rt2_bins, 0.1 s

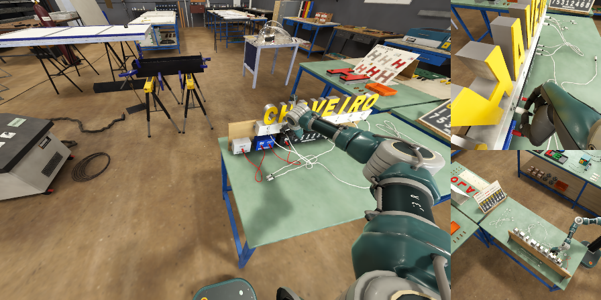R 681 -452 155, 51 25 -82, -2 -95 -31, 1, tips 17 34 107, 19 56 109, 7 45 64, -10 43 57, -22 42 51. Base. Head -11 46. Camera 131 -21 668, 68 -14 -72, -20 -98 0

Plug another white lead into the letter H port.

0 130 129 128 128 128 128 255 128 128 128 128 128 128 128 128 128 128 128 128 128 128 128 128 128 128 128 128
